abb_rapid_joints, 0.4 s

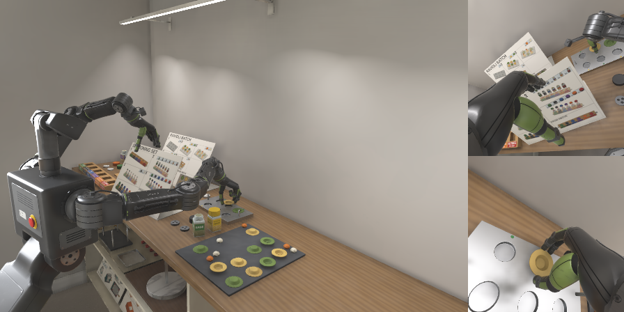R joints 88 26 -79 54 53 -74 53, 706 -251 44, 0 0 -100, 92 -40 0, 50, tips 14 13 125, 24 79 126, 6 79 126, -10 41 62, -22 40 56. L joints 134 14 -85 89 96 -97 75, 426 -13 317, 0 0 -100, -100 0 0, 96, tips 15 12 123, 21 -106 124, 4 -106 125, -13 -107 122, -28 -104 102. Torso joints 332. Base. Camera -457 -1135 645, 78 58 -25, 60 -80 3
T_ROB_R: MoveAbsJ [88.3,25.8,-78.9,54.2,53.3,-74.2,53.2], vmax, fine, tool0;
T_ROB_R: g_MoveTo 50.5;
T_ROB_R: Set_thumb [14.3,13.3,124.8];
T_ROB_R: Set_index [23.7,78.8,125.7];
T_ROB_R: Set_middle [5.9,78.8,125.5];
T_ROB_R: Set_ring [-9.7,41.0,62.3];
T_ROB_R: Set_little [-21.5,40.0,56.4];
T_ROB_L: MoveAbsJ [133.7,14.4,-85.1,88.5,96.3,-96.8,74.8], vmax, fine, tool0;
T_ROB_L: g_MoveTo 96.0;
T_ROB_L: Set_thumb [15.0,12.0,123.1];
T_ROB_L: Set_index [21.1,-105.6,124.2];
T_ROB_L: Set_middle [4.0,-106.2,125.3];
T_ROB_L: Set_ring [-12.5,-106.9,121.5];
T_ROB_L: Set_little [-28.1,-104.4,102.2];
Set_torso [332.3];
Set_base [0.0,0.0,0.0];

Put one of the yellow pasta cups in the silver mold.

T_ROB_R: MoveAbsJ [87.5,25.5,-78.9,53.4,52.9,-73.1,53.2], vmax, fine, tool0;
T_ROB_R: g_MoveTo 36.0;
T_ROB_R: Set_thumb [14.3,16.4,124.7];
T_ROB_R: Set_index [23.4,77.5,125.6];
T_ROB_R: Set_middle [6.0,77.4,125.3];
T_ROB_R: Set_ring [-9.8,40.2,62.9];
T_ROB_R: Set_little [-21.3,40.0,56.4];
T_ROB_L: MoveAbsJ [133.7,14.4,-85.1,88.5,96.3,-96.7,74.8], vmax, fine, tool0;
Set_base [-0.1,0.2,0.0];
